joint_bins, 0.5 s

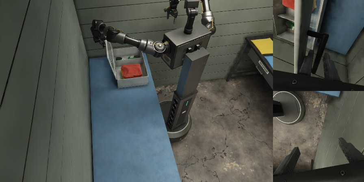R joints 128 23 -118 108 -68 29 76, 499 -185 521, 0 0 -100, 99 10 0, 91. L joints 110 50 -128 55 -66 40 -99, 604 540 431, 17 -31 -94, 33 91 -24, 23. Torso joints 925. Base. Camera -953 1028 1772, 53 -29 -80, -48 -88 0

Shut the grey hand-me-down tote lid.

128 128 128 128 128 128 128 211 128 128 128 128 128 128 128 40 128 128 128 128
